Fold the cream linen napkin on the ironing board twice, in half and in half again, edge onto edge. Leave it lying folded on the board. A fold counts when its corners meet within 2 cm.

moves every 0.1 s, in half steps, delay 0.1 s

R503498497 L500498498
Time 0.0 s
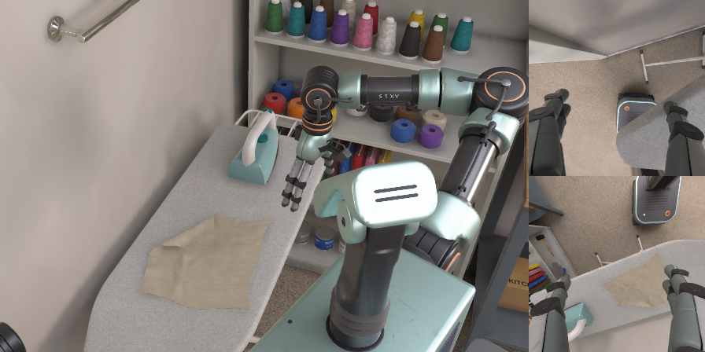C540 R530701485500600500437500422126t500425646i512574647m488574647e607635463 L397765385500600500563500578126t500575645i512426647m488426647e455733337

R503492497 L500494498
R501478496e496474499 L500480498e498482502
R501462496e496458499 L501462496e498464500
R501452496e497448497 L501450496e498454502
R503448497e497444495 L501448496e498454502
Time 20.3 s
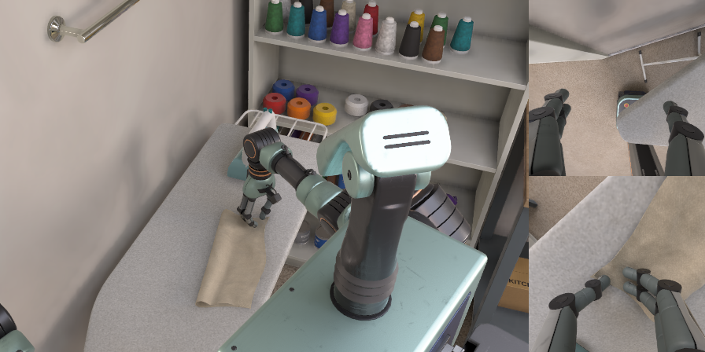C540 R503766527497600497420496440018t500482646i512516647m488516647e548702461 L397750385500600500563500578126t500575645i512426647m488426647e456717337

R495458468498498502500t500490500
R490446443497488503500t500498499
R484444423499478504500t500503499
R481454408503468507500
R477466401507460508500
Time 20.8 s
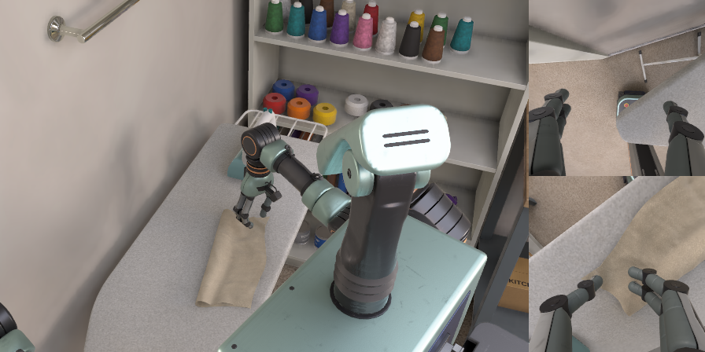C540 R501755516495600497426494433035t500472646i512524647m488524647e554708457 L397750385500600500563500578126t500575645i512426647m488426647e456717337

R478480397508454510500
R476488396510452510500t500501500
R478496395510452510500
R479502399508454510500
R477512401505458505500
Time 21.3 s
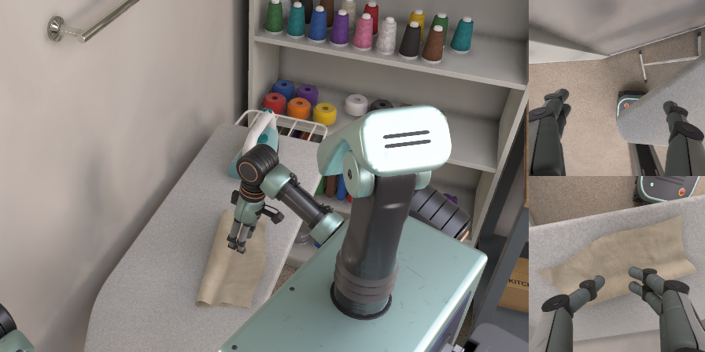C540 R494751489487599502460496409033t500475646i512524647m488524647e562719443 L397750385500600500563500578126t500575645i512426647m488426647e455717337

R478520405502464498500
R479528420503474488500
R481532436503484478500
R489528457501492478500
R495518476502498484500
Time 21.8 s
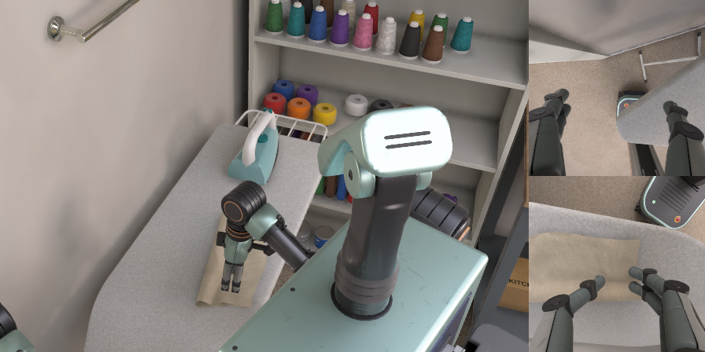C540 R489757466492600502488501401032t500475646i512524647m488524647e551727419 L397750385500600500563500578126t500575645i512426647m488426647e455717337

R500510490502500492500
hold
hold
hold
hold
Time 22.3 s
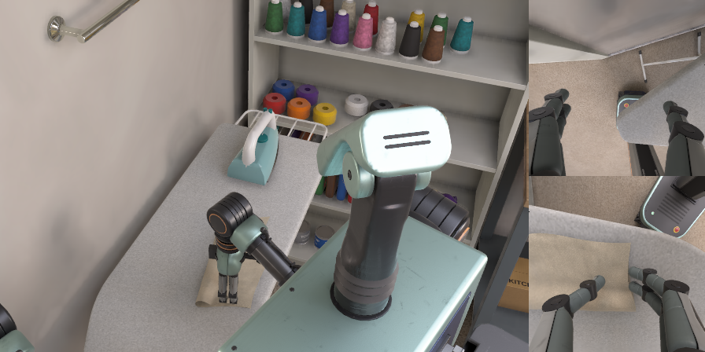C540 R488760463500600502489502401032t500475646i512524647m488524647e546727414 L397750385500600500563500578126t500575645i512426647m488426647e455717337

hold
R500498500
hold
R502498500
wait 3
R503508497500500498500
R503516495502500498500
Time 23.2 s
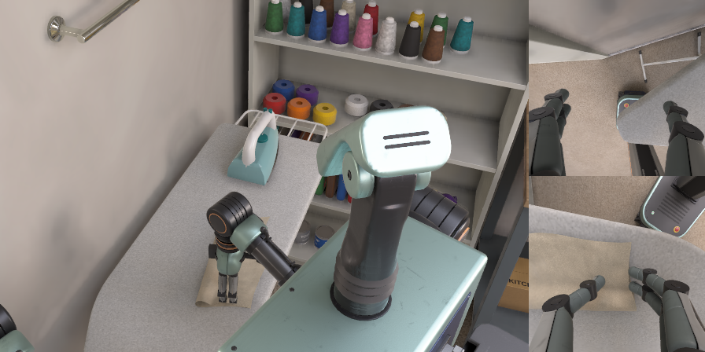C540 R488760463500600502489502401032t500475646i512524647m488524647e546727414 L397750385500600500563500578126t500575645i512426647m488426647e455717337

R501520494
R501520496
R502514502502500498500
R502508509
R501500513
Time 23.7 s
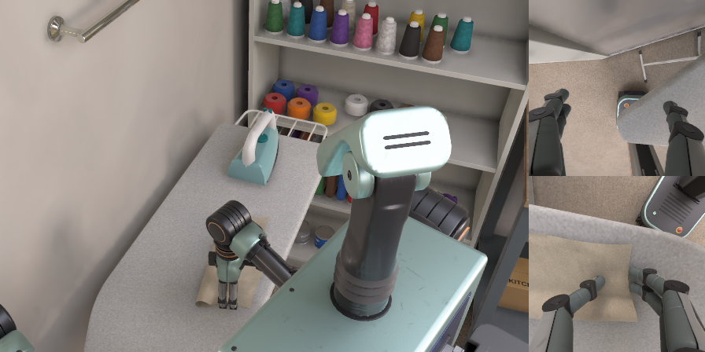C540 R488765463501600504489504401032t500475646i512524647m488524647e547728412 L397750385500600500563500578126t500575645i512426647m488426647e455717337

R503498513
R505498507
hold
hold
hold
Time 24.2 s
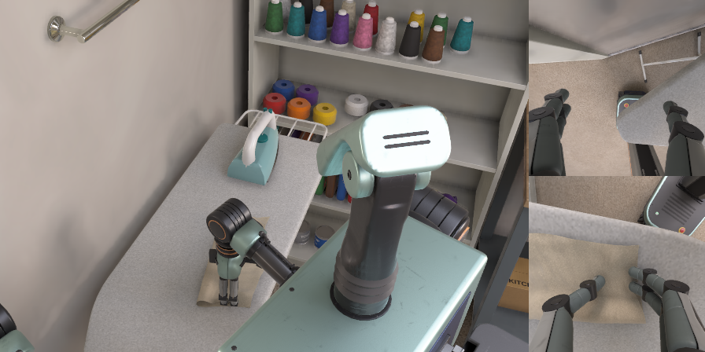C540 R488765465501600504489504401032t500475646i512524647m488524647e547727414 L397750385500600500563500578126t500575645i512426647m488426647e455717337

R502500502
R503500507
R502498511
R502498511
R503498507
R502496502
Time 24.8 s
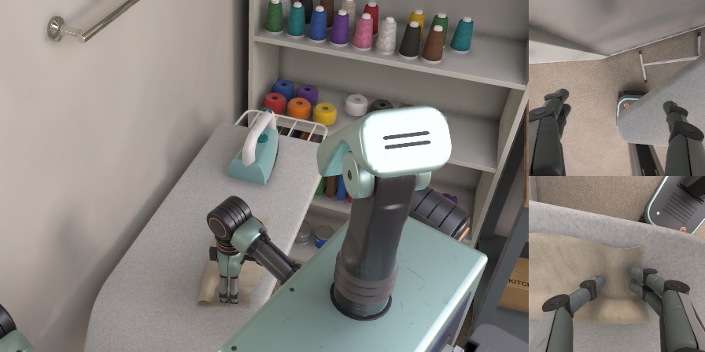C540 R488765467501600504489504401032t500475646i512524647m488524647e548727417 L397750385500600500563500578126t500575645i512426647m488426647e455717337

R498492498
R498488491
R495492485
R496498481
R497500485
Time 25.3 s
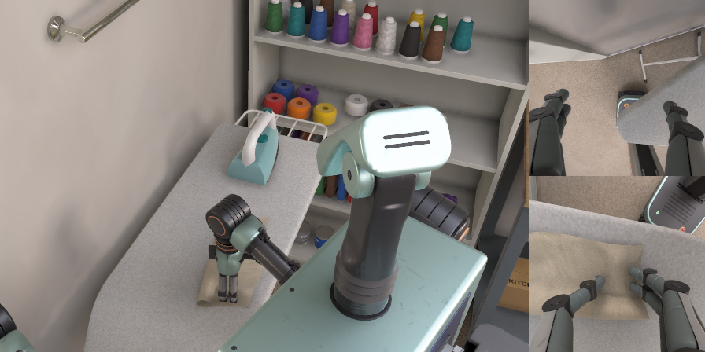C540 R488764467501600504489504401032t500475646i512524647m488524647e547727416 L397750385500600500563500578126t500575645i512426647m488426647e455717337

hold
hold
hold
R495502493500496502500
R488504487500492502500
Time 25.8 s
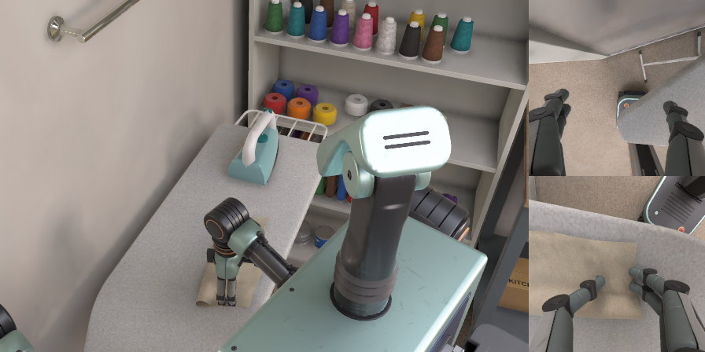C540 R487764465501600504489504401032t500475646i512524647m488524647e546727414 L397750385500600500563500578126t500575645i512426647m488426647e455717337

R490504488500492502500
R497504495500494500500
R501504504
R502500509
R504500511
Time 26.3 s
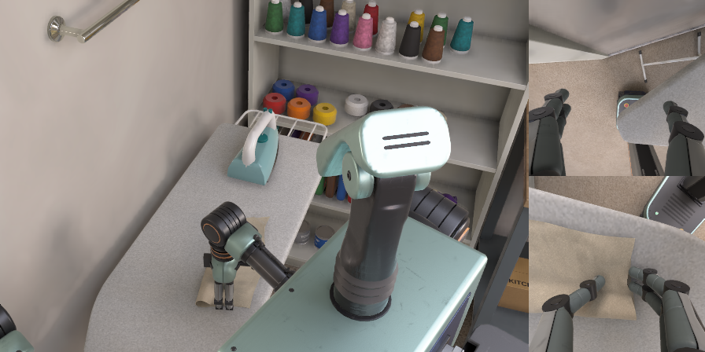C540 R485766463500600504495504400032t500475646i512524647m488524647e545727412 L397750385500600500563500578126t500575645i512426647m488426647e455717337

R504500511
R503500507i500499500
R502500502
hold
hold
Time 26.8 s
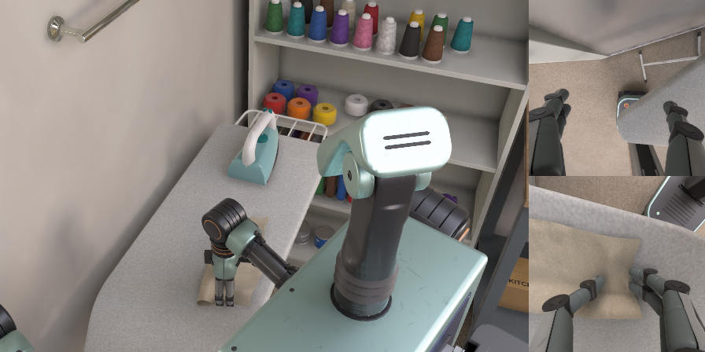C540 R485766466500600504495504400033t500475646i512525647m488524647e545727415 L397750385500600500563500578126t500575645i512426647m488426647e455717337

hold
R502502500500500502500
R502504500498500502500i500498500
R502506500
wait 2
Rt500504500i500496500m500497500
Rt500505500i500495500m500496500
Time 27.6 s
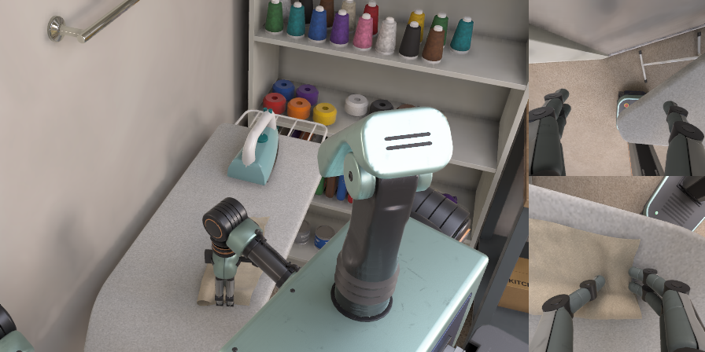C540 R485766466500600502495502400032t500475646i512524646m488524646e546727416 L397750385500600500563500578126t500575645i512426647m488426647e455717337

R502504502t500505500
R503504505t500505500i500496500m500496500
R503504507t500505500i500496500m500496500
R503504507t500505500i500496500m500496500
R503504507t500505500i500496500m500496500
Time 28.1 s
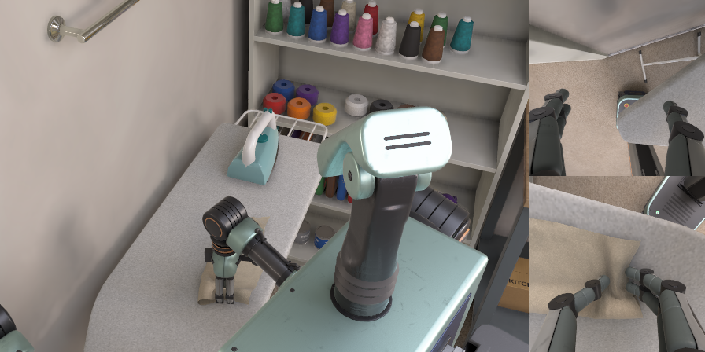C540 R485766467500600503495503400020t500482646i512519646m488519646e546727417 L397750385500600500563500578126t500575645i512426647m488426647e455717337

R503504507t500505500i500496500m500496500
R503504505t500505500i500496500m500496500
R503504505t500505500i500496500m500496500
R503504505t500505500i500496500m500496500
R503504505t500504500i500496500m500496500
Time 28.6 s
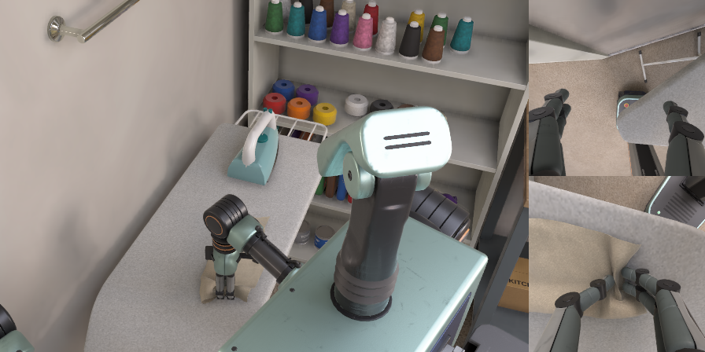C540 R485766469500600503495503400008t500489645i512514646m488514646e546726418 L397750385500600500563500578126t500575645i512426647m488426647e455717337

Rt500504500i500496500m500496500
R502504500t500504500i500496500m500496500
Rt500504500i500496500m500496500
Rt500502500i500496500m500495500
Rt500499500i500495500m500495500
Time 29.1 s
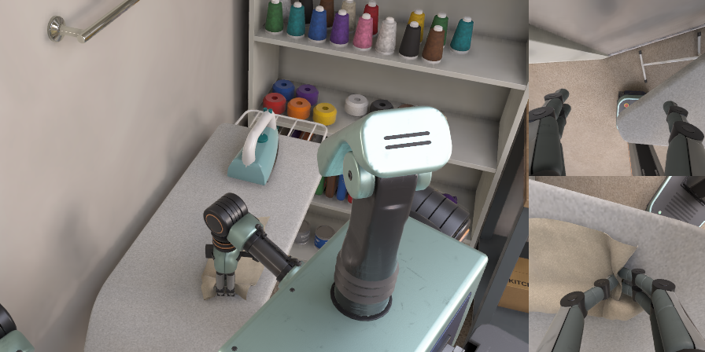C540 R485766470500600503495503400000t500493645i512510647m488510647e546726419 L397750385500600500563500578126t500575645i512426647m488426647e455717337

Ri500495500m500494500
Ri500494500m500494500
Ri500494500m500494500
Ri500498499m500498499
R502504500t500507497i500495497m500495497
Rt500513494i500491495m500491495
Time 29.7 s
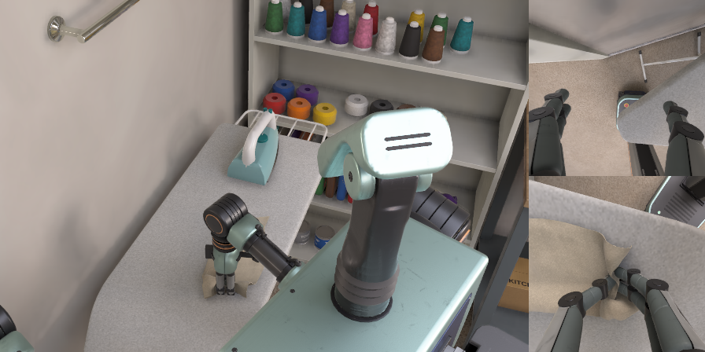C540 R485766469500600503495503400000t500490646i512505648m488505648e546726419 L397750384500600500563500578126t500575645i512426647m488426647e455717337

Rt500517492i500488494m500488494
Rt500516493
hold
L502498498
R502498500
R502492500
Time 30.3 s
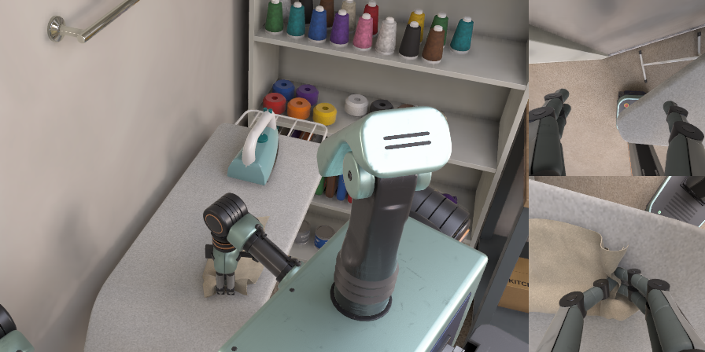C540 R485766469500600503495503400000t500492645i512505647m488505647e546726419 L397750385500600500563500578126t500575645i512426647m488426647e455717337

R503486503
R504476509
R505466515
R505466522
R507472526
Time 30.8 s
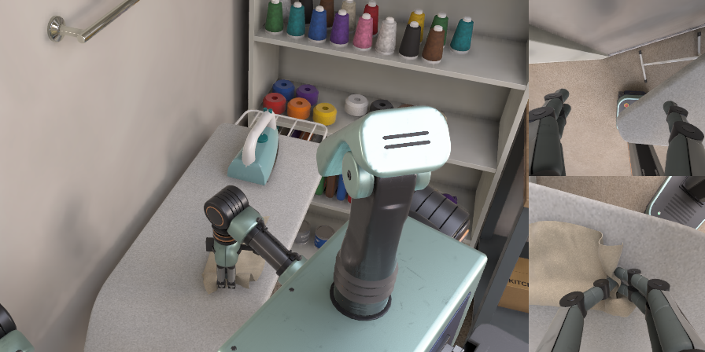C540 R486761472500600503495503400000t500493646i512505647m488505647e546726422 L397750385500600500563500578126t500575645i512426647m488426647e456717337

R504484519
R502492509
hold
hold
hold
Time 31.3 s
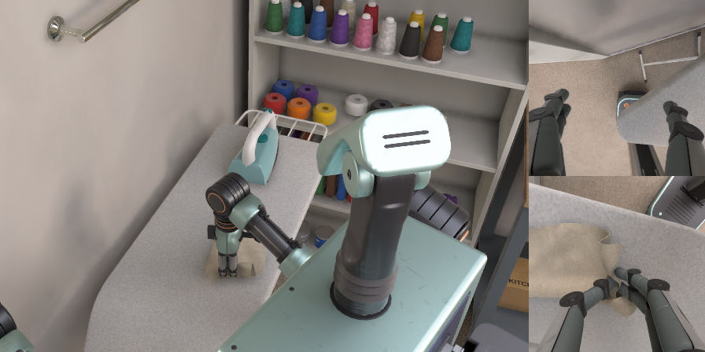C540 R486757476500600503495503400000t500493646i512505647m488505647e546724427 L397750385500600500563500578126t500575645i512426647m488426647e456717337

R503488503501500506500
R506474510503500515500
R509454523505500524500
R510438537504504528500
R513440552502508519500
